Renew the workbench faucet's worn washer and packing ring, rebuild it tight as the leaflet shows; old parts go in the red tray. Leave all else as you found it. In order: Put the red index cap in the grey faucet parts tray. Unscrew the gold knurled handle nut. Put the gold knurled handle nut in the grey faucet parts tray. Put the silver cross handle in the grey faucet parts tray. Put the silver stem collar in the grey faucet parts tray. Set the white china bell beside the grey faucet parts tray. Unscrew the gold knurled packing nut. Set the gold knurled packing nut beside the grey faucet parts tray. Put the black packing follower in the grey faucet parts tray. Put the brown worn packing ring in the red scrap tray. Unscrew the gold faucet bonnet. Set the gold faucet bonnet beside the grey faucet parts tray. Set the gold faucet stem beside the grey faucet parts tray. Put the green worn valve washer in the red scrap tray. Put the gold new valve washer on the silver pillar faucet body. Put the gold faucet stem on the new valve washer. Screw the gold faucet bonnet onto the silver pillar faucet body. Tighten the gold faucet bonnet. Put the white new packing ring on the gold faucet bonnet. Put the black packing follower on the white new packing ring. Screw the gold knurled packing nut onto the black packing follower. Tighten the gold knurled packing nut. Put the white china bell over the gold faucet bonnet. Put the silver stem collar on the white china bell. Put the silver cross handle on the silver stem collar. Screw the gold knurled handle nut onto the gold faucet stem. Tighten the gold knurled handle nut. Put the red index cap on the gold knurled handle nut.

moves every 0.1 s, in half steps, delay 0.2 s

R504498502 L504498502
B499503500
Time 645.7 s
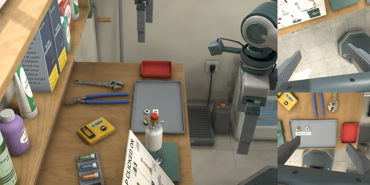C540 R502669533500600500520500598128e571628574 L555659400500600500520500598128e626603354

B498511500
B496522500
B494533500
B492543500
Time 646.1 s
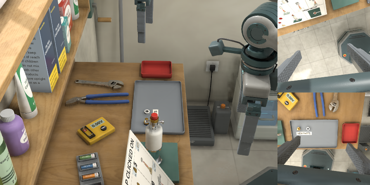C540 R502669531500600499520501598128e571628572 L555658398500600500520500598128e626603352

B491550501
B490555501
B490558500
B490560500
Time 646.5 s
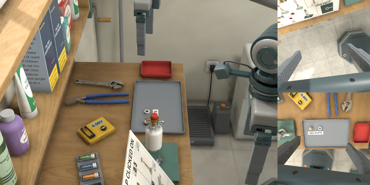C540 R501669509500600500520500598128e571628554 L555659376500600500520500598128e626603334

B490559500
B490555500
B491550501
B492543501
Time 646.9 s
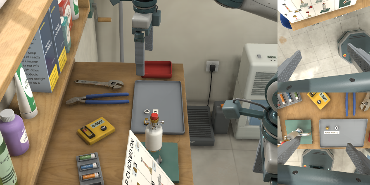C540 R500669483500600500520500598128e570628527 L554659350500600500520500598128e625603308

B494534500
B496523500
L502496506 B498512500
hold
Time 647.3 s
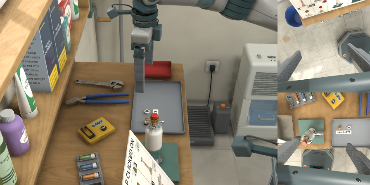C540 R500669464500600500520500598128e570628508 L553659332500600500520500598128e625602288

hold
hold
hold
hold
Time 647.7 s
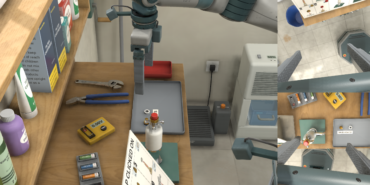C540 R500669464500600500520500598128e569628505 L553658331500600500520500598128e624602285

hold
hold
hold
hold
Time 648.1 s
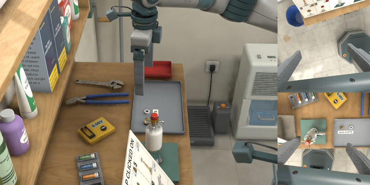C540 R500669463500600500520500598128e569628505 L553659330500600500520500598128e625603285

hold
hold
hold
hold
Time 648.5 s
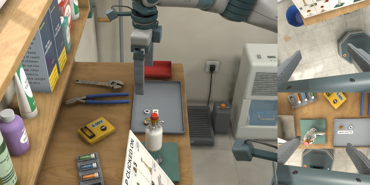C540 R500669463500600500520500598128e569628505 L553659331500600500520500598128e624603285

L504500500500498500500
L506502498502496500500
R504498502 L508506495504494500500
L511510493506492502500
L513512491508488503500
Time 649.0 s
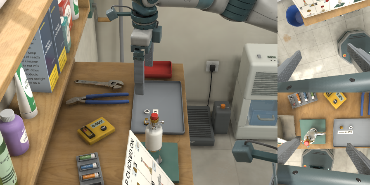C540 R500669463500600500520500598128e569628505 L553659330500600500519500598128e625603285

L515516489508486501500
L515520489510484501500e516534477
L517526491512484501500e516538475
L517530493514482501500
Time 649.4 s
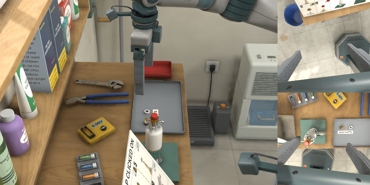C540 R500669463500600500520500598128e569628505 L555661329499600504513496599128e627608281

L516534495516482499500
L516538499516480499500
L516542505518480497500
L515544513518480497500
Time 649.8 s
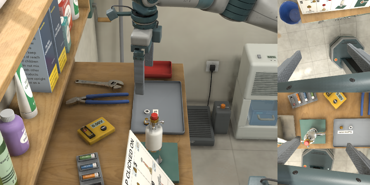C540 R500669463500600500520500598128e569628505 L557666327498599512504488599128e630615277

L512546521520480498500e498580472
L510548529520482496500e490586473
L507548537522482496500e484590477
L506548547523484494500e476594480
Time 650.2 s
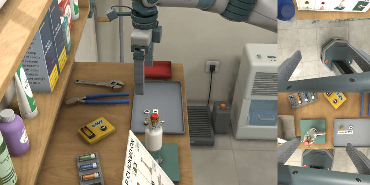C540 R500669463500600500520500598128e569628505 L559673328497598522493478597128e632626272

L505546557523486494500e467594485
L505544567521490492500e455596490
L502540576521492492500e448590496
L501536584519494491500e438590501
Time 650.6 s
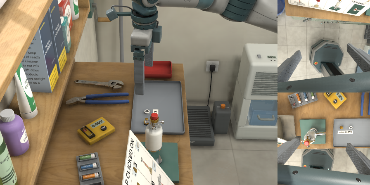C540 R500669463500600500520500598128e569628505 L559681335498594533483467593128e630641268

L501530592519496491500
L502524598517498491500e427582514
Re500500494 L504518603515500491500e418570522
L508512605513502493500e414558527
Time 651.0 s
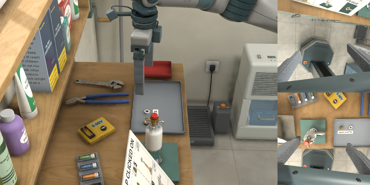C540 R500669463500600500520500598128e569628505 L559688347500590543477458588128e622654268

L509506609509504493500e407548531
L513502613507506493500e401538538
L515498610504506494500e402524544
L520496604502506494500e408512545
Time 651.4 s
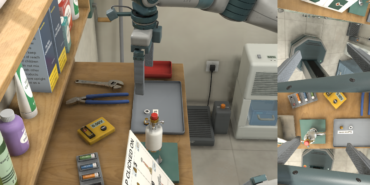C540 R500669463500600500520500598128e570628505 L560691363505587550475453585128e609664271

L524494598500508496500e412500547
L529492593498508496500e414490551
L529490587496508498500e418482552
L530490581494506500500e422480552
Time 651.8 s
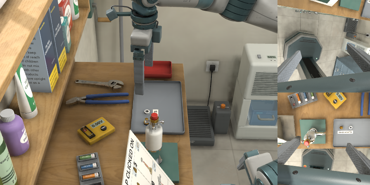C540 R500669463500600500520500598128e570628505 L562691379509586550477453585128e594667278

L532492573492506499500e425472554
Re499500492 L533492565490506501500e432466553
L531494559490506501500e440460551
L530494551490506503500e446462550
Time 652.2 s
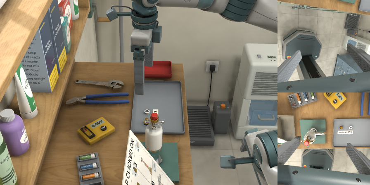C540 R500669463500600500520500598128e570628505 L566690392512587547479456587128e581664286

L529496544490504503500e454456546
L527496536490504503500e460460543
L526496532490502503500e465460541
L522498526490502503500e469466538
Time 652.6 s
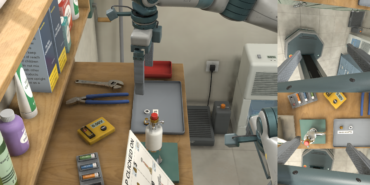C540 R500669463500600500520500598128e570628505 L571689401513590541483461590128e572657294

L520498522490502503500e473466532
L517500517492502503500e480472526
L515498515494500504500e484476523
L511498511496500502500e491480517
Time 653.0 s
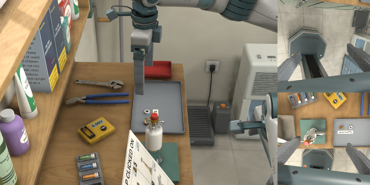C540 R500669463500600500520500598128e570628505 L574689405512593536484466593128e567651300

L509498509496500502500
hold
hold
hold
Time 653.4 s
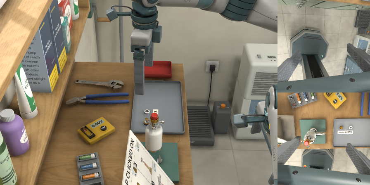C540 R500669463500600500520500598128e570628505 L576689407510594533485469594128e565647304

hold
hold
L504498502
L506496502
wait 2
L504498502
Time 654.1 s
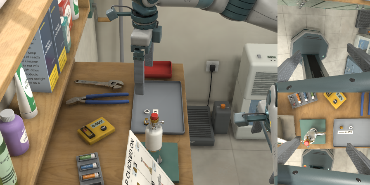C540 R500669463500600500520500598128e570628505 L576689407510594532485469594128e564646304

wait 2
R511514483500492500460 L489510511497500510460
R519532463500482500460e496510496 L476522520495500518460
R527554438500476500460 L463532531492500527460
R532564426500474500460 L455536537491500533460
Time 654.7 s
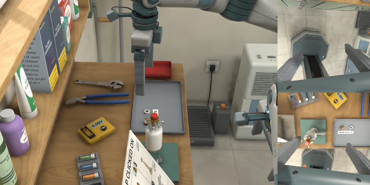C540 R500670462500600500518500598111e570628505 L575690408508595532486470594101e564646305

R532562428500480500460 L447536540491498537460
R529550440498488500460 L442536542491498539460
R521532464498496500460 L440534543488498543460
R511514483498500500462 L438532547488500545478
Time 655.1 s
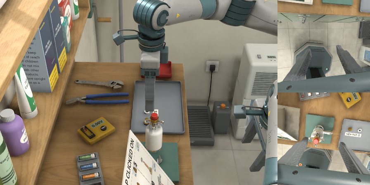C540 R504679451500600501506499600086e568631504 L568696413491596527491472596055e558645313

R506504494 L436530551488500547500
L436526551488500549500
L436522553488498551500
L436516553488498551500
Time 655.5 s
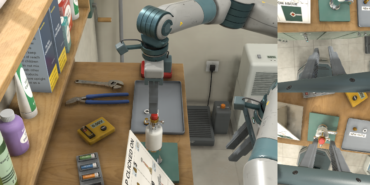C540 R506683447500600500505500600033e568633504 L557701421469593521497477597026e551644326

L438512553488498551500e466498618
L442508553488500549500e477482617
L446502554488500549500e484464619
L450498552488500549500e490456620
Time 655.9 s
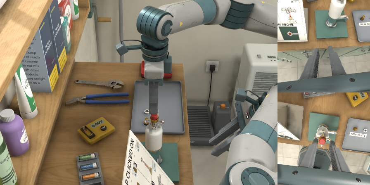C540 R506683447500600500505500600033e568634503 L547705429445582514501484599026e544644344

L454494550488500547500e500448624
L458492549488500545500e506448623
L464490549489500541500e512446621
L468488546489498539500e520446624
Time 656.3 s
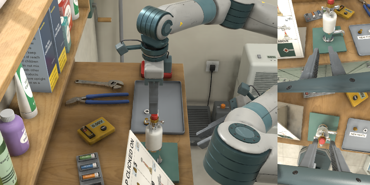C540 R506683447500600500505500600033e568634503 L538705437425566509504491600026e542637363

L475488542491500535500e525452614
L479486536491500531500e522468596
L488490525494500522500
hold
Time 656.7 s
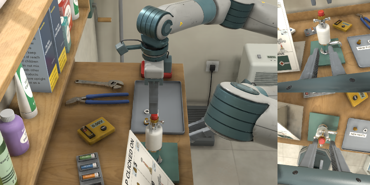C540 R506683447500600500505500600033e568634503 L533704444413549505505498600026e545629383

L500496504
hold
hold
hold
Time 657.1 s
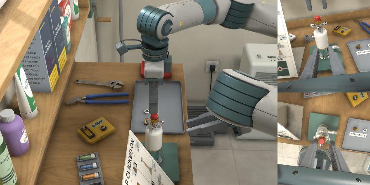C540 R506683447500600500505500600033e568634503 L531703446410543504505500600026e547627391

L502498500
hold
R504496500 L500498498
R506496500
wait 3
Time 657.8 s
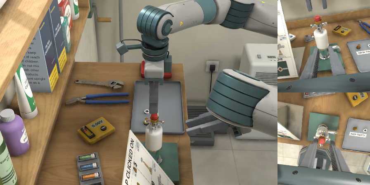C540 R506682447500600500505500600033e568633504 L531703446410543504505500600026e546627391

hold
R502510494
R505522490
R505536490
R502542494
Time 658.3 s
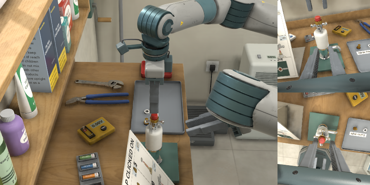C540 R506683447500600500505500600033e568634504 L531703446410543504505500600026e546627391

R502536498
R502524500
hold
hold
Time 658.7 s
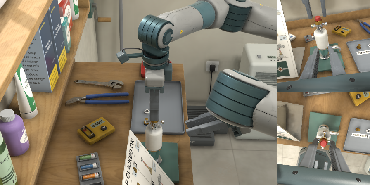C540 R506689446500600500505500600033e567637504 L531703446410543504505500600026e546627391

hold
R502498498500500500468
hold
hold
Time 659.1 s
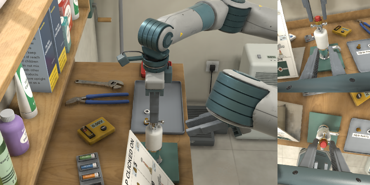C540 R506690446500600500505500600033e567638505 L531703446410543504505500600026e546627391

R504498500
hold
hold
hold
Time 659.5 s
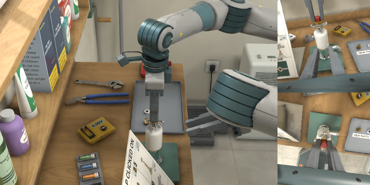C540 R506690446500600500505500600019e567638504 L531703446410543504505500600026e546627391

R502490500
R502480500
R501466508
R500454520
R498464550
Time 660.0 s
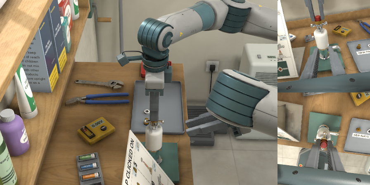C540 R506690446500600500505500600019e567638504 L531703446410543504505500600026e546627391

R492480580
R485504607
R484524623
R484542629500502500500
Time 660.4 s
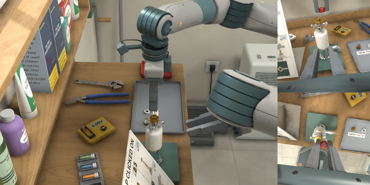C540 R506684452500600500505500600019e568635508 L531703446410543505505500600026e546627391

R484552629
R484560629502502500500
R484568627502502500500
R484572623
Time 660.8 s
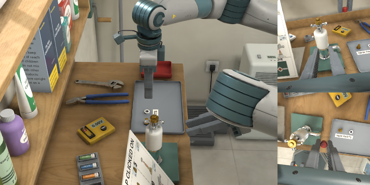C540 R503689472500600499505501600019e570639521 L531703446410543504505500600026e546627391

R484578619
R485582615500502502500
R487588611500504502500
R487592607
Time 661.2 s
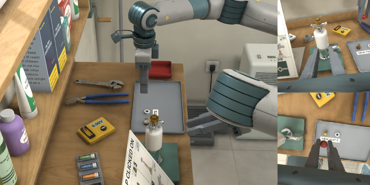C540 R499701492500600500506500600019e573646533 L531703446410543504505500600026e546627391

R488598599
R489604587502502500500
R490606571
R496594550
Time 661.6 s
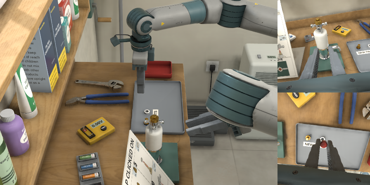C540 R497716509500600499508501600019e576654541 L531703446410543504505500600026e546627391

R498574530
R501546514
hold
R502506500
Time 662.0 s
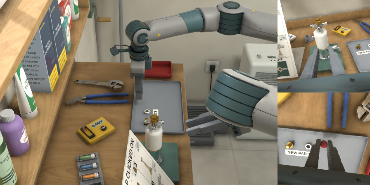C540 R496731519500600500509500600019e577663544 L531703446410543504505500600026e546627391

hold
hold
hold
hold
hold
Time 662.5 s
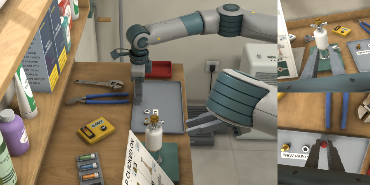C540 R496735520500600500508500600019e578664544 L531703446410543504505500600026e546627391

R500496496
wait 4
R504498498
R504500498
R504502498
R502508496
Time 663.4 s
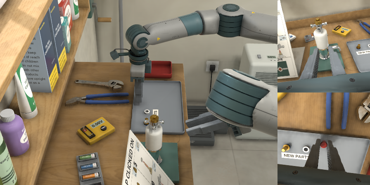C540 R495734520500600500508500600019e577664543 L531703446410543504505500600026e546627391

R502510496
R502512498
R502512498
R502512498
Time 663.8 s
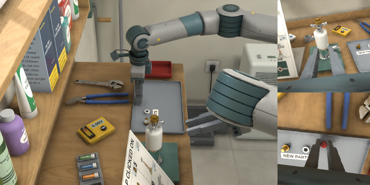C540 R495736519500600500508500600019e578665544 L531703446410543504505500600026e546627391

R502512498
R502512498
R502510498
hold
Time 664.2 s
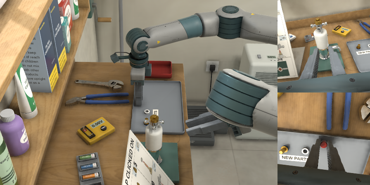C540 R495738519500600500508500600019e577666543 L531703446410543504505500600026e546627391

hold
hold
hold
R502498498500500500513 L486488497
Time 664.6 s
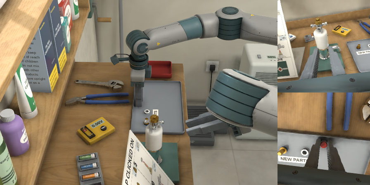C540 R495740519500600500508500600019e577667543 L531703446410543504505500600026e546627391

R502494498 L468478495500498500500
R502474498 L454468494500496502500
R502450496500504500500 L450466494e503474460
R505428492500528500500 L450464496500496500500e505474460
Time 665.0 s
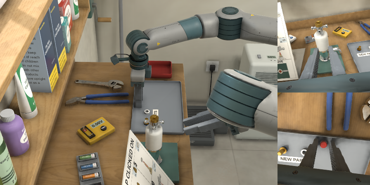C540 R495739520500600500508500600032e577667543 L528701446410543504504500600026e547626389

R505418486500558500500 L452464496e505476460
R506418476500592500500 L466474497e504484472
R507418468500616500504
R509422461500632500500e491452481
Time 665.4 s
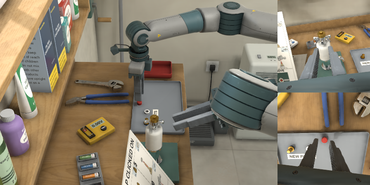C540 R496729519500600500527500596032e578662544 L520696446410543502502501600026e547621383

R510424457500638500500e492454479
R510430451500640500500
R510434447500640500500
R511438443500638500500
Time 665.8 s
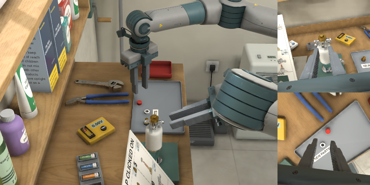C540 R496717513500600500583500556036e577655542 L518695446410543502502500600026e548620381

R511442439500638500500
R513444439500638500500
R513448437500638500500 L502498498
R513450433500636500500e495440461
